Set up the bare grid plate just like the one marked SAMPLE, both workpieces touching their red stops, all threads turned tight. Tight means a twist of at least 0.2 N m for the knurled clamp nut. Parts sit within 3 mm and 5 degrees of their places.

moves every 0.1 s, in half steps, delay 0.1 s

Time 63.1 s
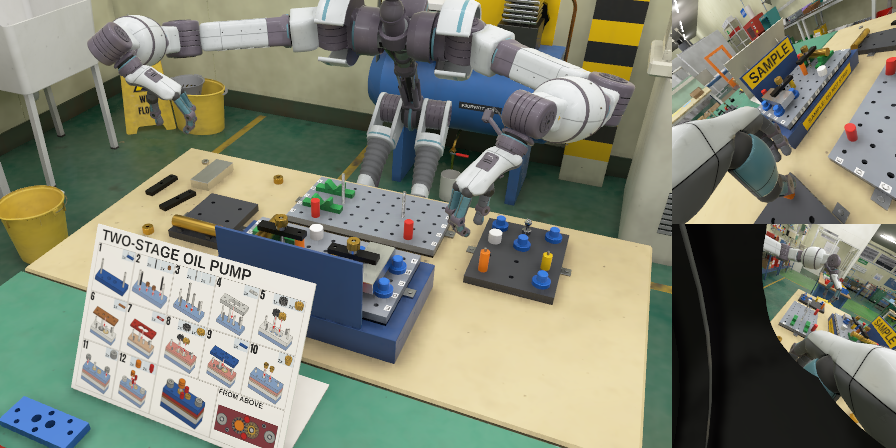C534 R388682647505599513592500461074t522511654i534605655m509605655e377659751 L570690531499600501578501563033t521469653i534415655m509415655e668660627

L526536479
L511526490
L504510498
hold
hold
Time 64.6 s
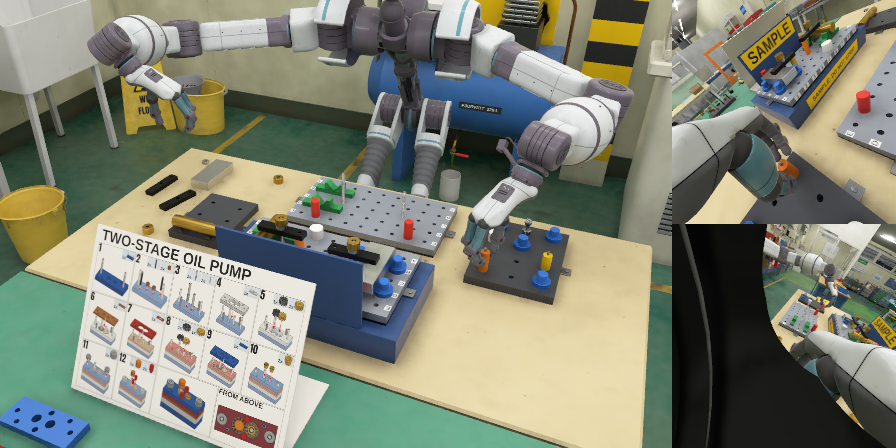C534 R388682647505599513592500461074t522511654i534605655m509605655e377659751 L577704526499600500578500563033t521469653i534415655m509415655e669665628

Lt500496500i500504500m500504500
Lt500495500i500505500m500506500
Lt500495500i500505500m500506500
Lt500496500i500505500m500506500
Lt500496500i500505500m500506500
Lt500496500i500506500m500506500
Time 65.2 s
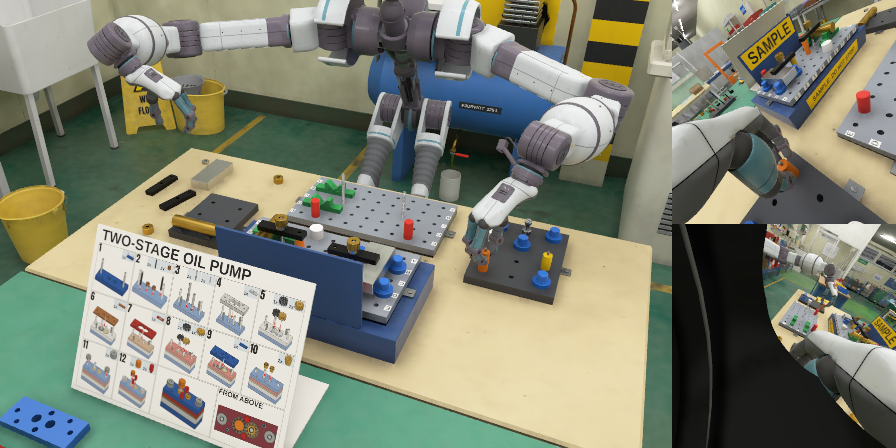C534 R388682647505599513592500461074t522511654i534605655m509605655e377659751 L577704526499600500578500563020t521463653i534422655m509423655e669665628

Lt500496500i500506500m500506499
Lt500499500i500506500m500501499
Lt500501500i500506500
Lt500498499i499501499m500502499
Lt500491498i499502499m499505499
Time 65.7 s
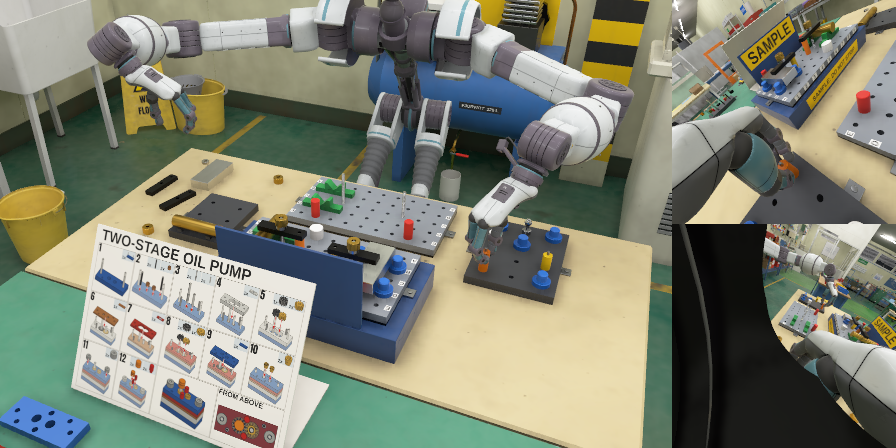C534 R388682647505599513592500461074t522511654i534605655m509605655e377659751 L577704526499600500578500563013t521462654i534430655m509427654e669665628

Lt501486497i499504498m499507498
L500492500i499505498
L500480500t501488497i499506498m500507497
L496462502
L494444505e498476496
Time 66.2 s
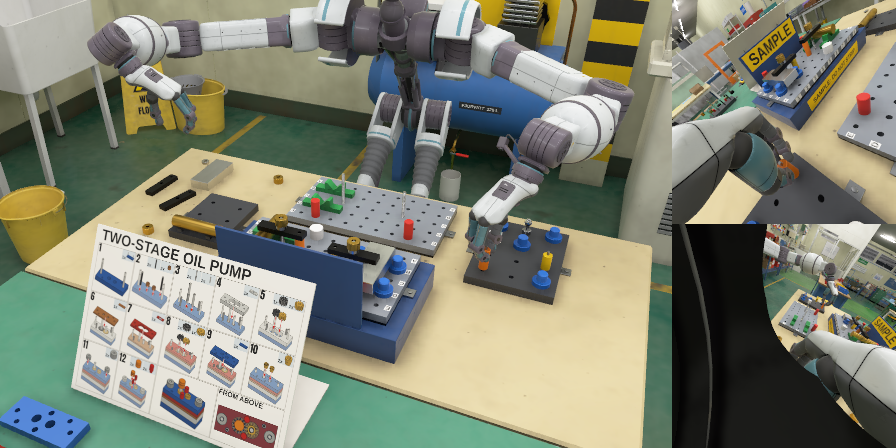C534 R388682647505599513592500461074t522511654i534605655m509605655e377659751 L577701526499600500578500563010t522459653i534430654m509428655e669665628

L480434518t501488496m499508497
L462434537t501486496i498507498
L444448555t501484495m499509496
L431460565i498508497
L424474573m500509496e496488497
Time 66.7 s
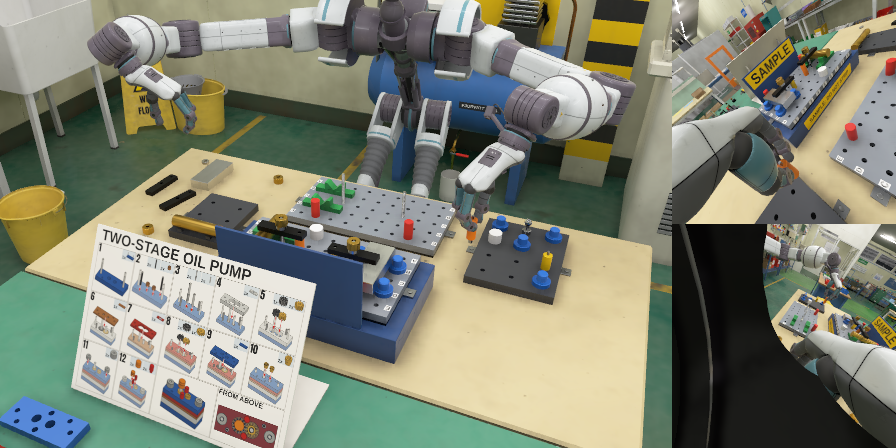C534 R388682647505599513592500461074t522511654i534605655m509605655e377659751 L568686535499600500578501563009t522458653i534430655m509428655e668660627

L421484577e493490494
L421490577e489494492
L419498577e486498489
L418498576
L418498576
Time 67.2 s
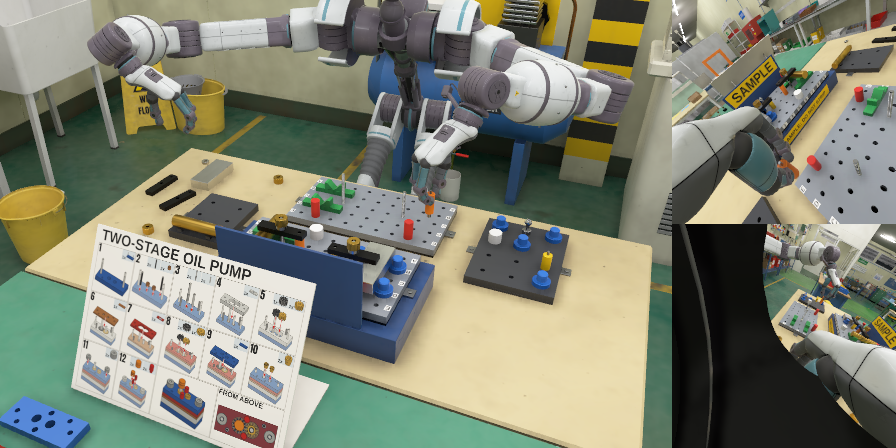C534 R388682647505599513592500461074t522511654i534605655m509605655e378659751 L550683553500600500577500563009t522459653i534430654m509428655e666658625

L419498577
L421500577e465496477
L421502577e462496476
L420506575e460498475
L422514574e452504474
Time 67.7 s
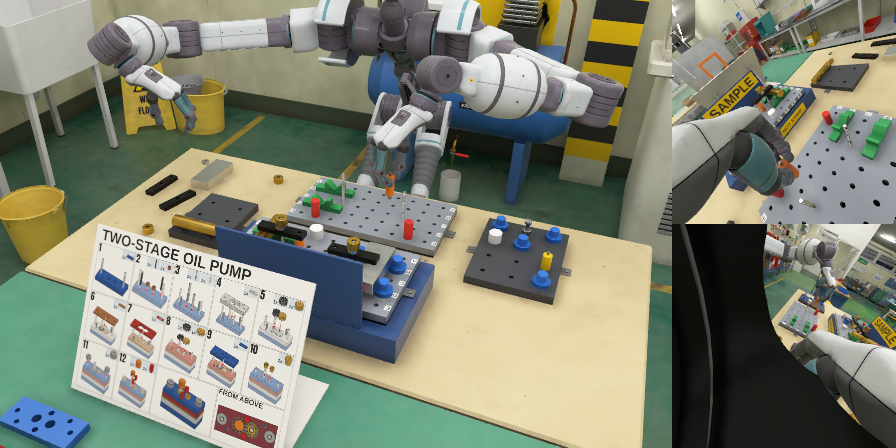C534 R388682647505599513592500461074t522511654i534605655m509605655e377659750 L527684576500600500578500563009t522459653i534430654m509428655e657657620

L428524569e451508474
L442536556e465516481
L459548539e474520488
L474550525
L490546511
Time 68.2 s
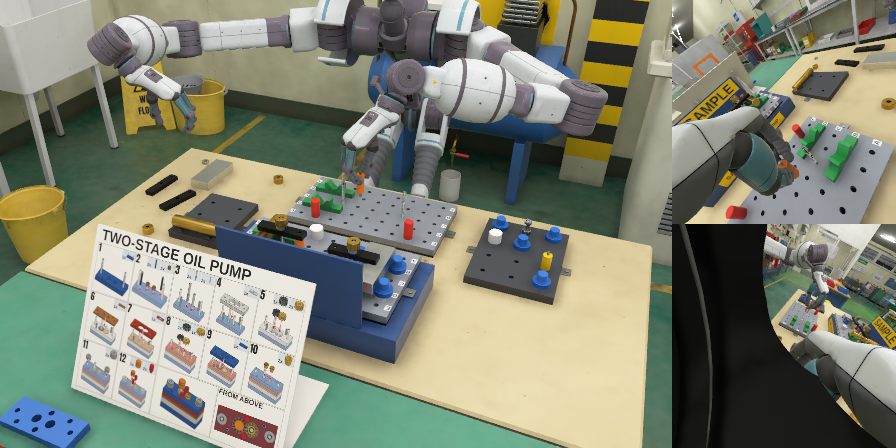C534 R388682647505599513592500461074t522511654i534605655m509605655e377659751 L513691590500600500578500563009t522459653i534430654m509428655e646660614

L497532504
L500516500
hold
L500498500498500501500t500484495i499507498
hold
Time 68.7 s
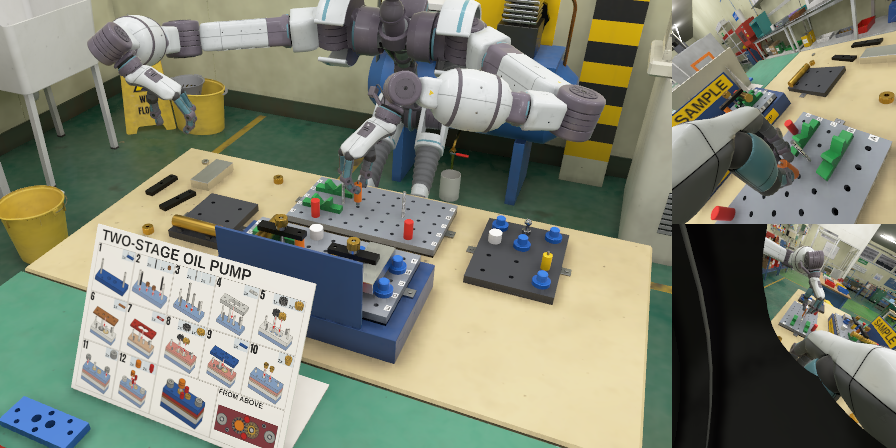C534 R388682647505599513592500461074t522511654i534605655m509605655e378659751 L511699591500600500578500563009t522459653i534430654m509428655e646664614

hold
L500502500
L500504500
L501506502
L501504502
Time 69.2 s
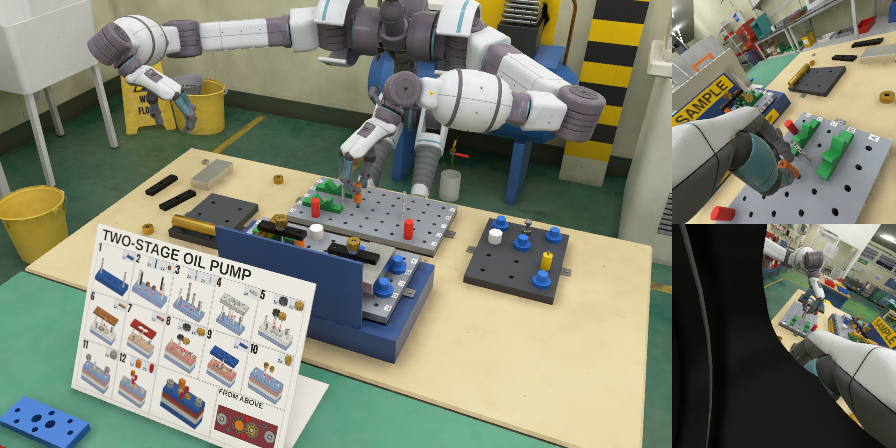C534 R388682647505599513592500461074t522511654i534605655m509605655e377659751 L511699591499600500578501563009t522458653i534430655m509428655e646664614

L500506500
L500506500
L500510500
L500512500
L500514500
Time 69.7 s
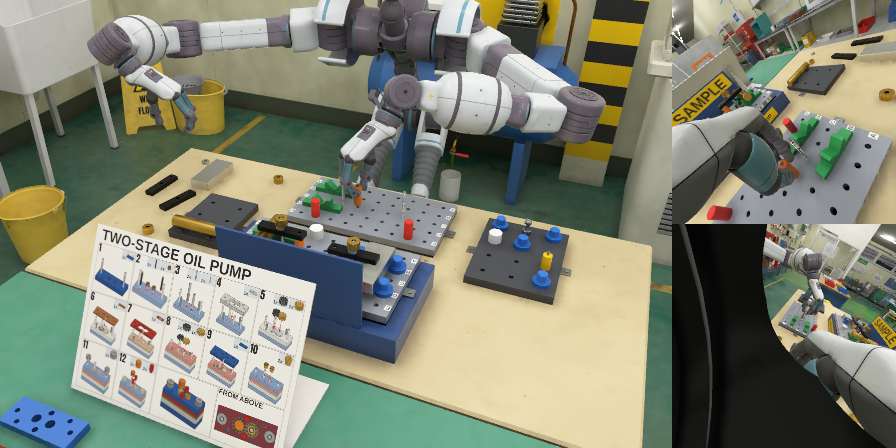C534 R388682647505599513592500461074t522511654i534605655m509605654e377659751 L511701591499600500578501563009t522458653i534430655m509428655e646665615

L500512500
L500508500
hold
hold
Lt500492498i499503499m500505498
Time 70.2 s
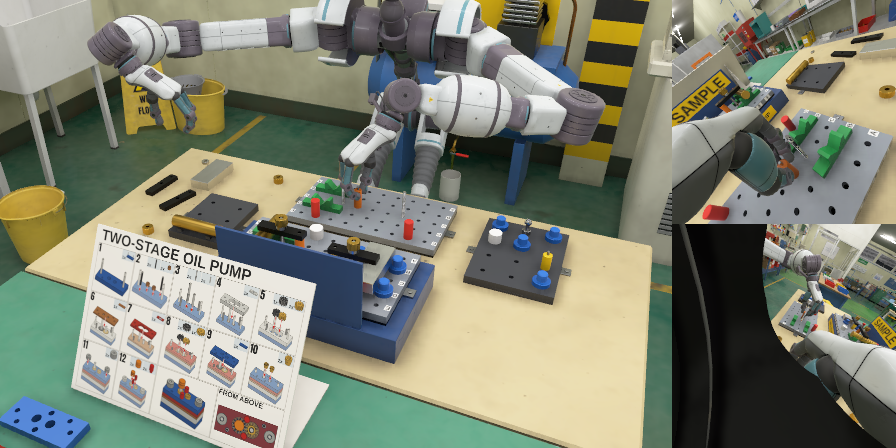C534 R388682647505599513592500461074t522511654i534605655m509605655e377659751 L511703591499600500578501563009t522459653i534431655m509428655e646666615

L500500500t501500500i500501500m500501500
Lt500501500i500499500m500499500
L500496500
L500482500t500500499i500499500m500499500
L502466499t500500499i500499500m500499500e504478498
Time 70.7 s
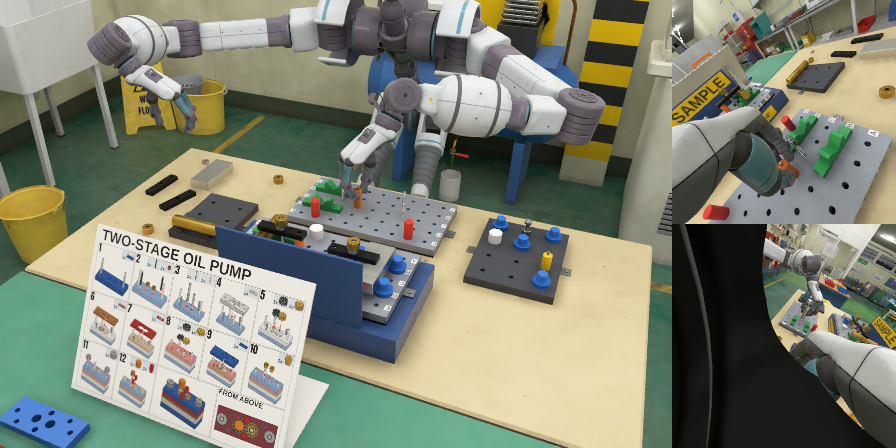C534 R388682647505599513592500461074t522511654i534605655m509605655e377659751 L511703591499600500578500563013t522461654i535429655m509427655e646666615

L513452494t500504500i500494500m500495500
L527446487t499508500i499489499m500491499
L554452475t499510500i499487499m500489499
L578466464t500507500i499491500
L594482456t500503500e573488543
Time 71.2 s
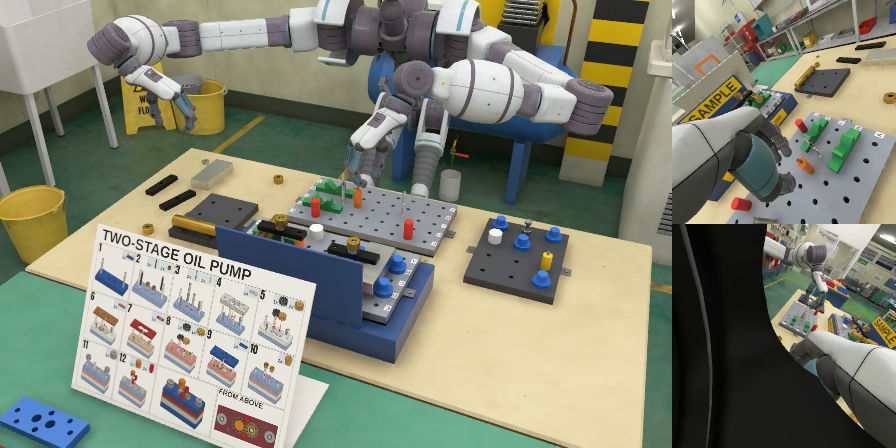C534 R388682647505599513592500461074t522511654i534605655m509605655e377659751 L519691587499600500578501563032t521469653i534417654m509416654e651661616

L601494455t500499500e576490549
L602498453t500499500e577494552
L602500453e568498550
L602500453e560496549
L602500453e556496549
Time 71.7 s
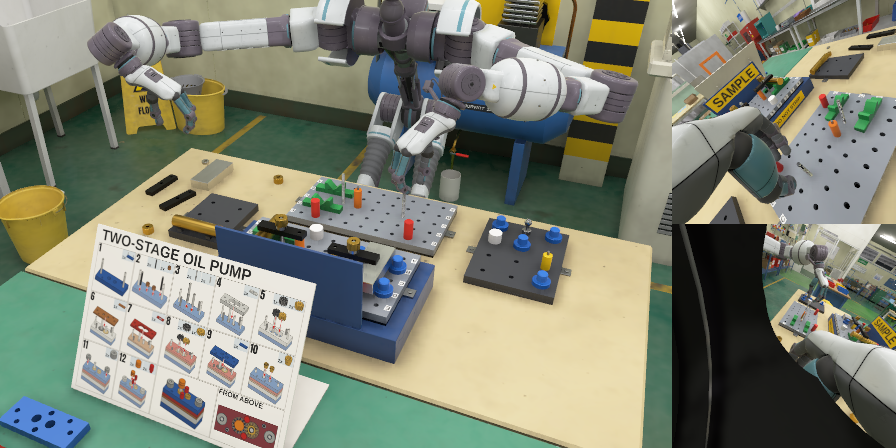C534 R388682647505599513592500461074t522511654i534605655m509605655e378659751 L542689576499600500578501563035t521470653i533414655m509414654e670659629

L602500453e551494547
L602500453
L602500453
L602500453
L602504454
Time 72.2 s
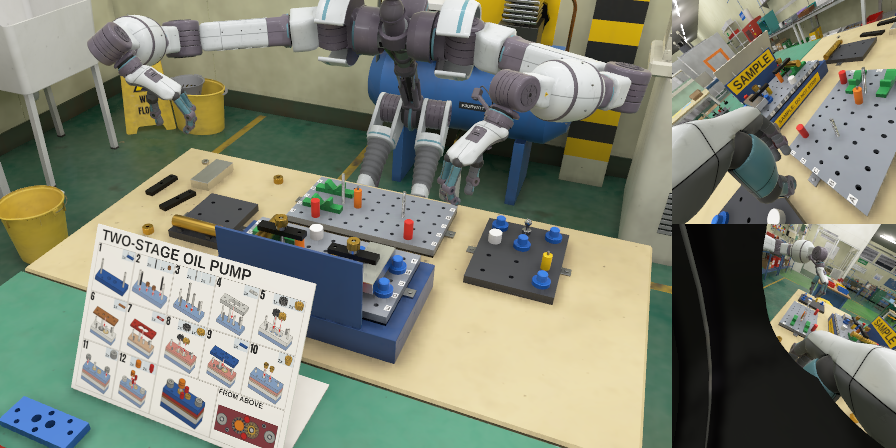C534 R388682647505599513592500461074t522511654i534605655m509605655e378659751 L572689562499600500578501563035t521470653i533414655m509414654e684658641

L601506455
L598512454e525490530
L592522457
L578534464
L560544472
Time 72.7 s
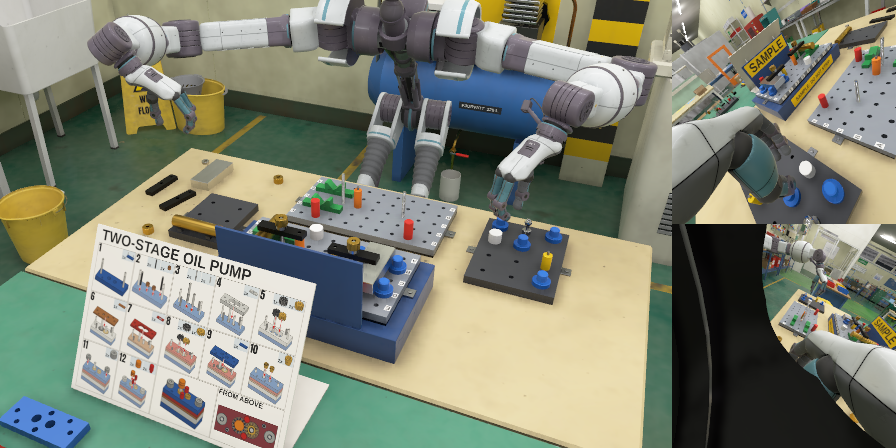C534 R388682647505599513592500461074t522511654i534605655m509605655e378659751 L597693550499600500578501563035t521470653i533414655m509414654e691657649

L536550483
L516546492
L504530498
hold
L500500500
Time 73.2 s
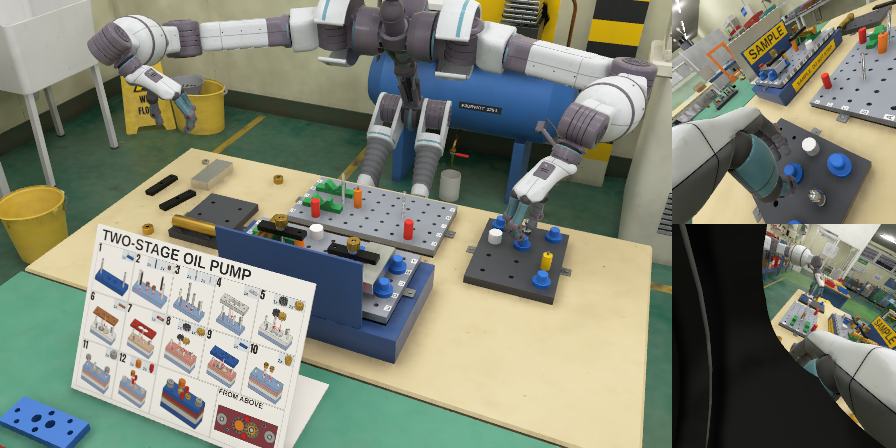C534 R388682647505599513592500461074t522511654i534605655m509605655e377659751 L604703547499600500578501563035t521470653i533414655m509414654e693659652

hold
L500502500
L500512500502500499500
L503522501
L502526499
L502522499
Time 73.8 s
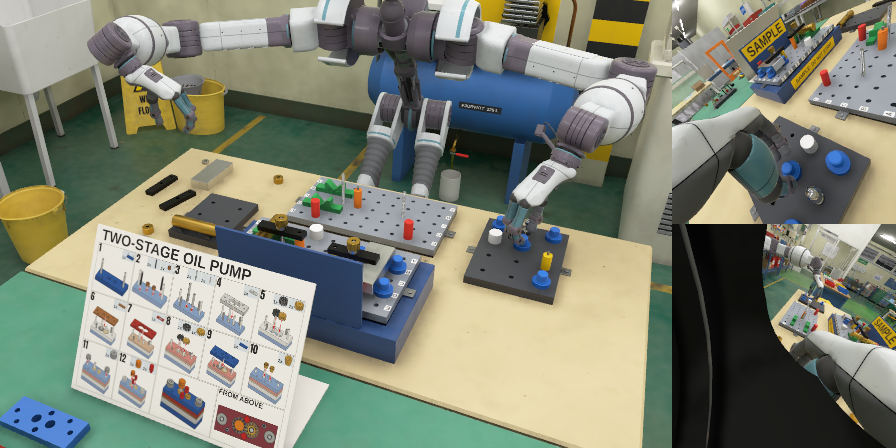C534 R388682647505599513592500461074t522511654i534605655m509605655e378659751 L604706547499600500578500563035t521470653i533414655m509414654e693659652

L500514500
hold
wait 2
Lt500497500i500504500m500503500
Lt500496500i500505500m500505500
Lt500496500i500505500
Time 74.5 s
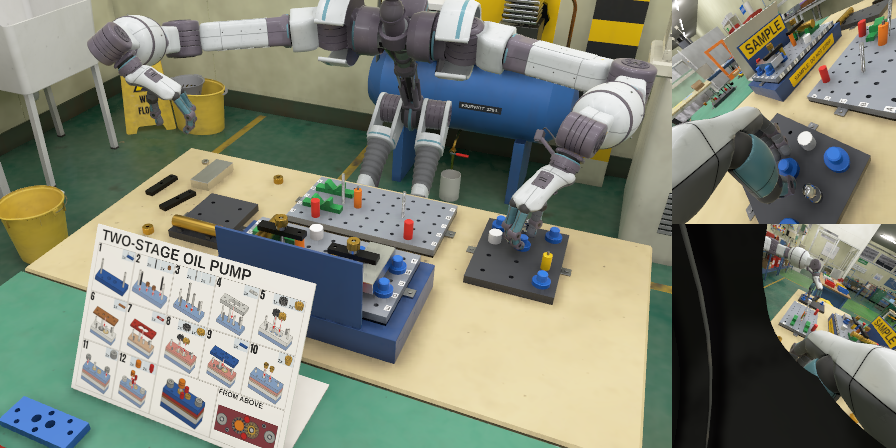C534 R388682647505599513592500461074t522511654i534605655m509605655e378659751 L604708547499600500578500563034t521469653i533415655m509415654e693660652

Lt500496500i500505500m500505500
Li500505500m500505500
Lt500497500i500505500m500505500
Lt500497500i500505500m500505500
Lt500496500i500505500m500505500
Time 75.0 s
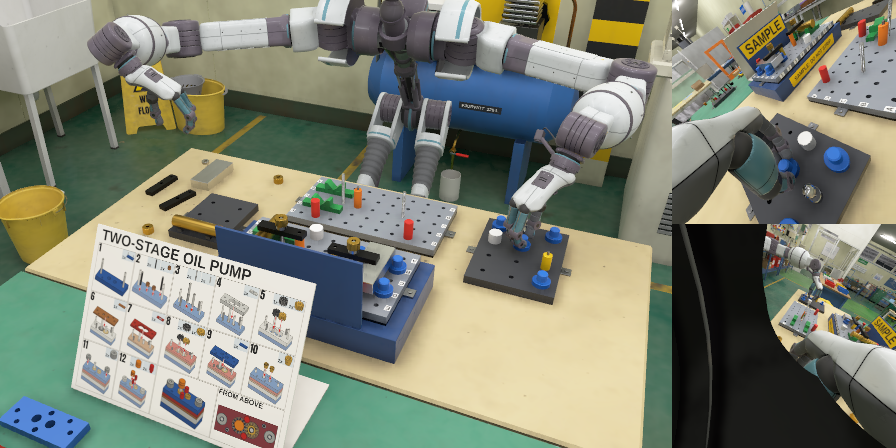C534 R388682647505599513592500461074t522511654i534605655m509605655e378659751 L604708547499600500578500563020t522464653i533424655m509423654e693660652

Lt500496500i500501500m500505500
Lt499500500i500502500m500501500
Lt500494498i500504498m499503498
Lt501489497i499507498m499505497
L500492500
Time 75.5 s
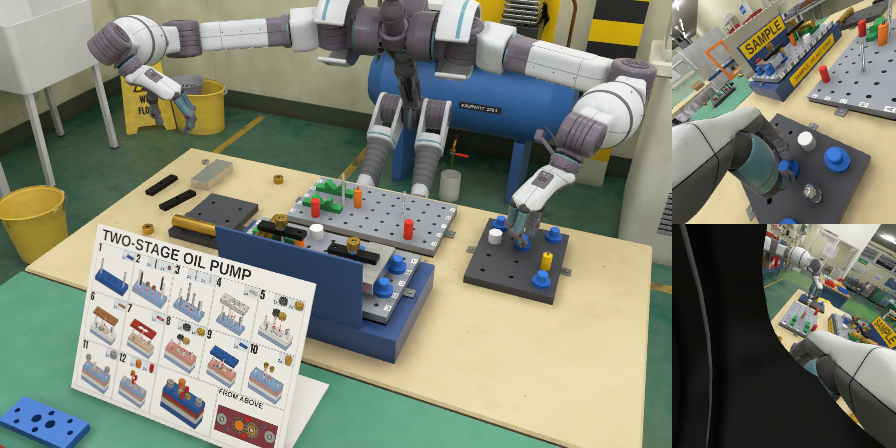C534 R388682647505599513592500461074t522511654i534605655m509605655e378659751 L604708547499600500578500563014t521461653i534427655m509426654e693660652

L500478500t501489497i499506498m500506498
L500458500t501489497i499507498
L500442500t501487496m500507497
L492428506500502500500t501486496i498507498
L478424515500506500500t501485496m499508497e492482488
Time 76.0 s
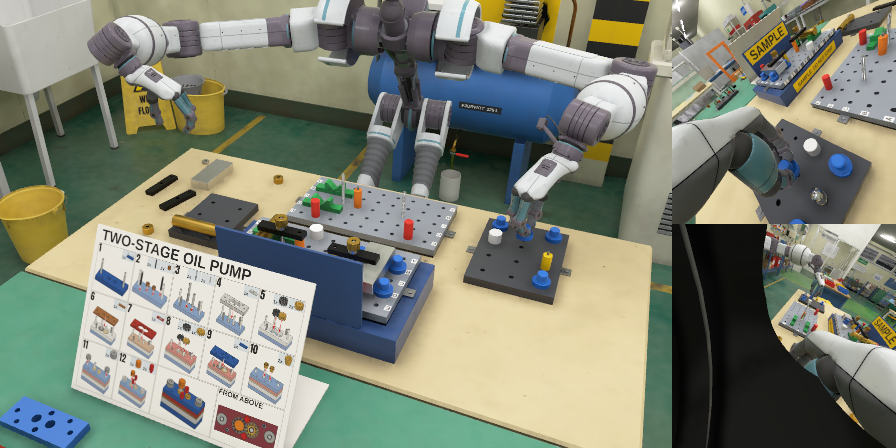C534 R388682647505599513592500461074t522511654i534605655m509605655e378659751 L604701547499600500578500563012t522460653i534428655m509427654e693659652

L454436530500512500500i498508497
L429462546502520499500
L412486557502526499500
L404496560500530500500
L404500560501532502500e475504470
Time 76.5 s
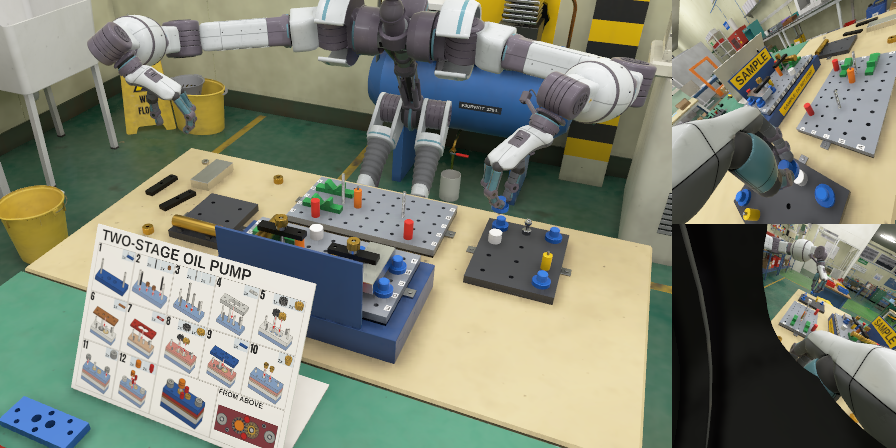C534 R388682647505599513592500461074t522511654i534605655m509605655e377659751 L588688558500600500587500550011t522460653i534429655m508428654e690657648

L405500562501534502500e475502470
L405498562501536502500
L405500562500536500500
L405500562502534499500
L407500561503532501500e456506457
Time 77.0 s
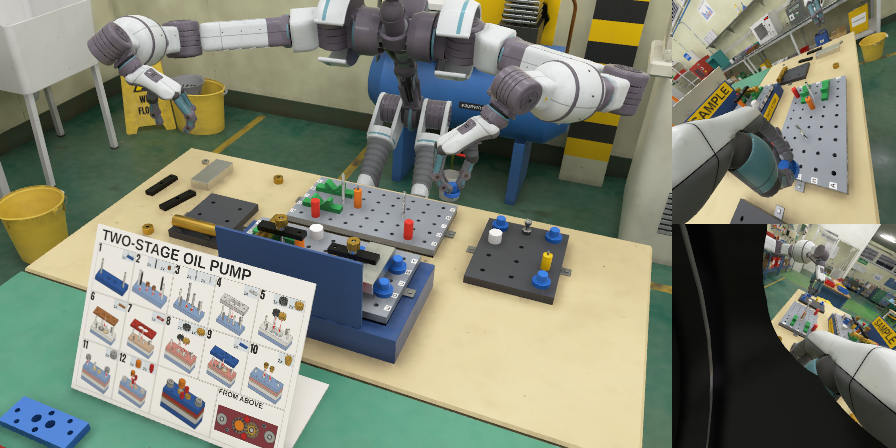C534 R388682647505599513592500461074t522511654i534605655m509605655e378659751 L563688574500600499598500520011t522460653i534429655m508428654e682659639

L410506557501528502500e457506460
L417516554501524502500e456510463
L438536542500516500500
L468554521500508500500
L490560507501504502500
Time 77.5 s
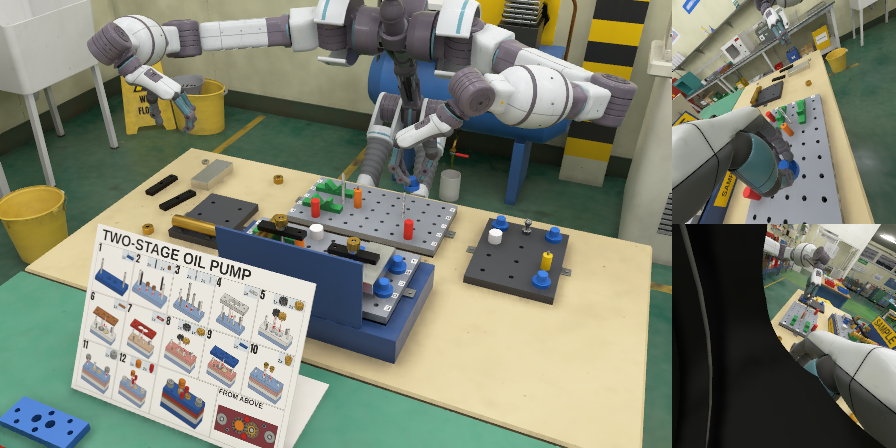C534 R388682647505599513592500461074t522511654i534605655m509605655e378658751 L544692587500600500600500500011t522460653i534429655m508428654e671662629

L500552500
L502534499
L502516499
L500502500
hold
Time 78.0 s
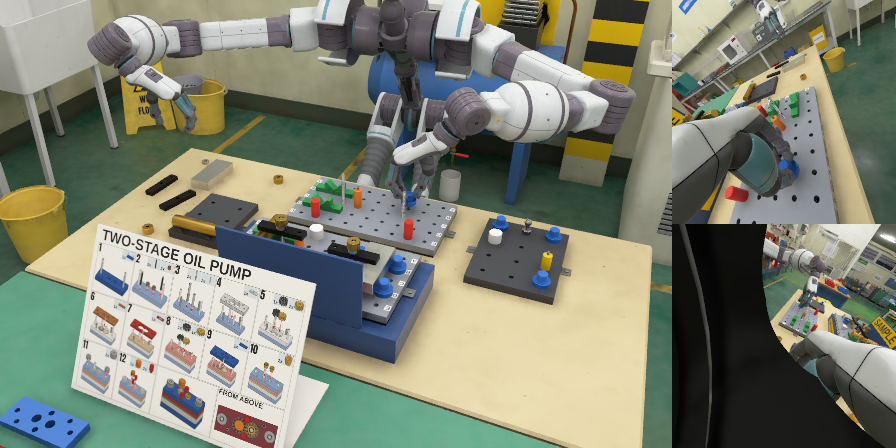C534 R388682647505599513592500461074t522511654i534605655m509605655e378659751 L543703588499600500600501499011t522460653i534429655m508428654e671666630

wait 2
L501500502
L501504502
L500506500
L500506500
L500506500
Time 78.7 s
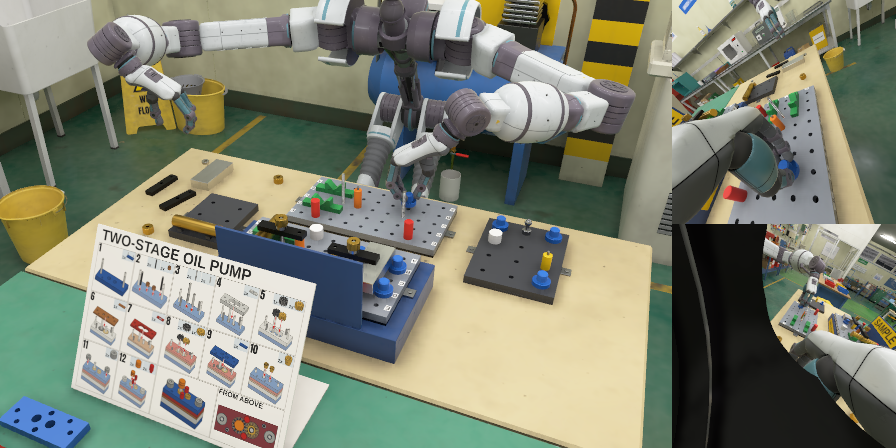C534 R388682647505599513592500461074t522511654i534605655m509605655e378659751 L543704588499600500600501499011t522460653i534429655m508428654e671667630

L500508500
L500512500
L500514500
L500514500
hold
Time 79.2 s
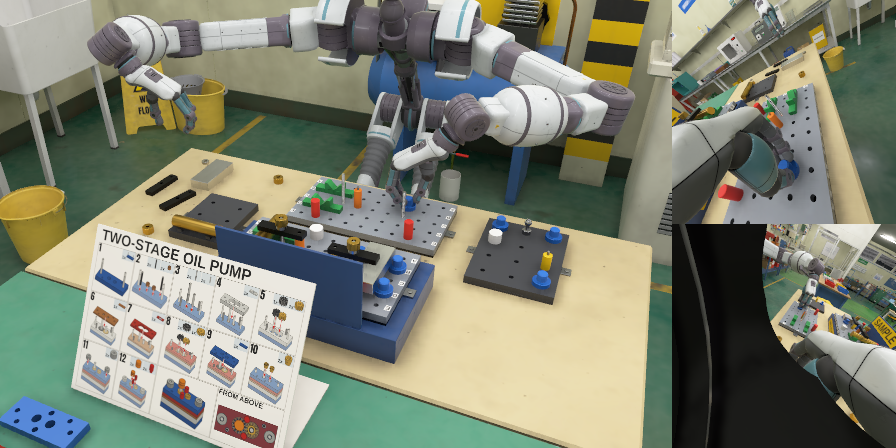C534 R388682647505599513592500461074t522511654i534605655m509605655e378659751 L543707588499600500600501499011t522460653i534429655m508428654e671668630

hold
Lt500489496i499506498m500505497
Lt500496499i500502499m500502499
L500498500t500501500i500499500m500499500
L500494500e499490498
L500482500t500501500i500499500m500499500
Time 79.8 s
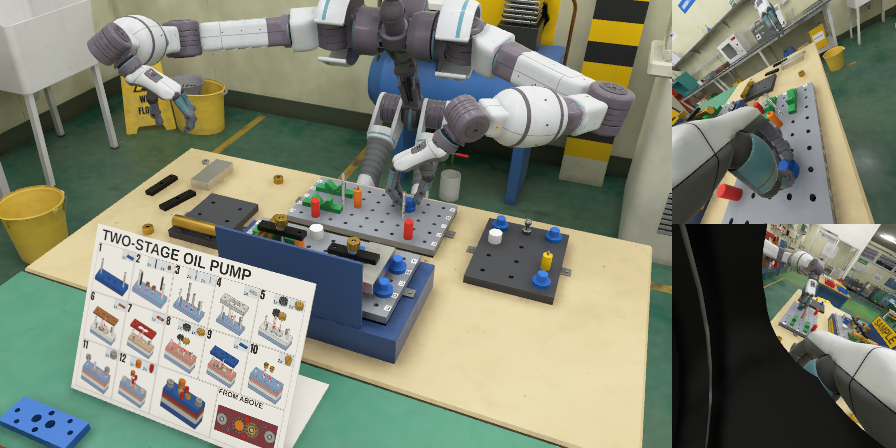C534 R388682647505599513592500461074t522511654i534605655m509605655e378659751 L543707588499600500600501499014t521461653i534427655m508426655e671668630

L500464500i500499500m500499500
L501446502t500503500i500497500m500497500
L504434498t500506500i500491500m500492500
L526434490500498500500t500509500i500489500m500489500
L552444480502496499500t500506500i500491500
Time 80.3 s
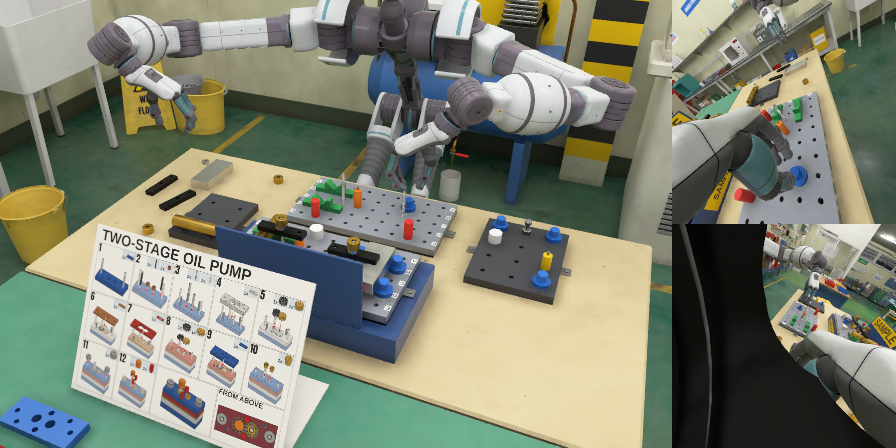C534 R388682647505599513592500461074t522511654i534605655m509605655e378659751 L544695588499600500600501499025t521466653i534421655m508420654e671664630

L580462469502492499500t500503500m501496500e539478532
L597484461500490500500e552482546
L607498459500490500500e556488553
L607500459500490500500e547492549
L604500458502488499500e541494545
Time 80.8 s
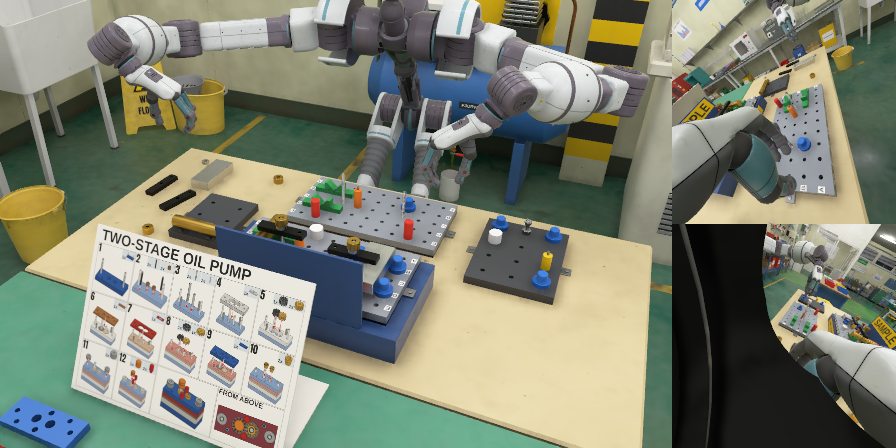C534 R388682647505599513592500461074t522511654i534605655m509605655e378659751 L567689579499600500600501506036t521470653i534414655m509414655e681660639

L603502461501488497500e538492544
L603506461499490498500e536490543
L596514464499492498500e528496536
L569534472e518502525
L541556483500496500500t500499500e513504518
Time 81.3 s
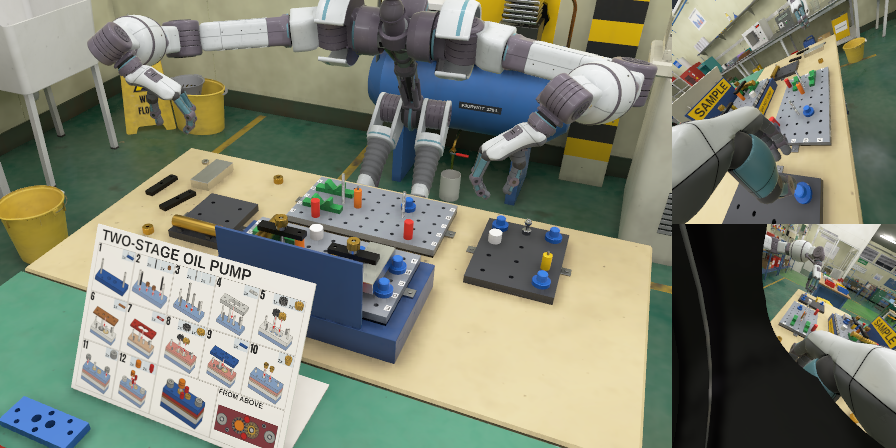C534 R388682647505599513592500461074t522511654i534605655m509605655e377659751 L590690569499600500599501515036t521470653i534414655m509414655e691658650

L516562492
L504552498
L498528501499500498500
L501510502
hold
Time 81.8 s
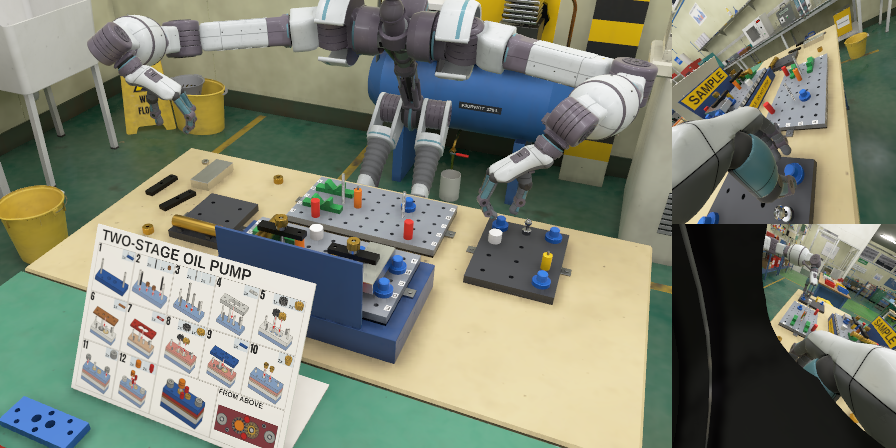C534 R388682647505599513592500461074t522511654i534605655m509605655e378659751 L596703567499600500599501516035t521470653i534414655m509414655e693659653

L500500500
L500502500
L500514500
L502524499500502500500
L502528499
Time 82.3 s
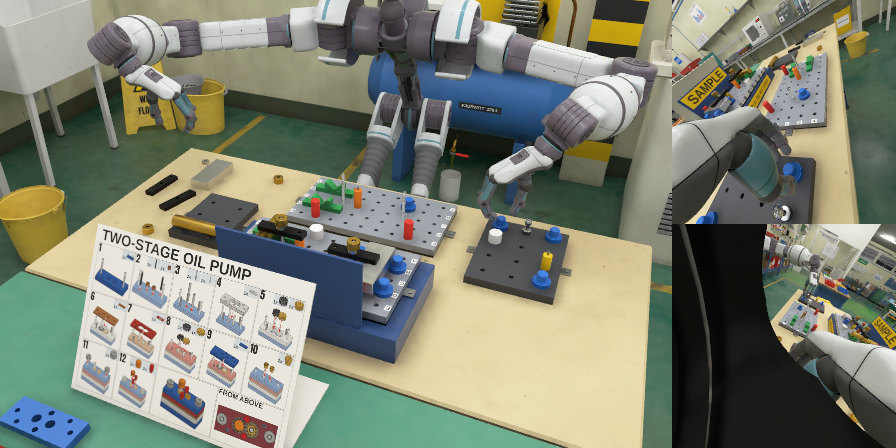C534 R388682647505599513592500461074t522511654i534605655m509605655e378659751 L596704567499600500599500516035t521470653i534414655m509414655e694660653

L500524500
L500514500
hold
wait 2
Lt500497500i500503500m500504500
Lt500496500i500505500m500505500
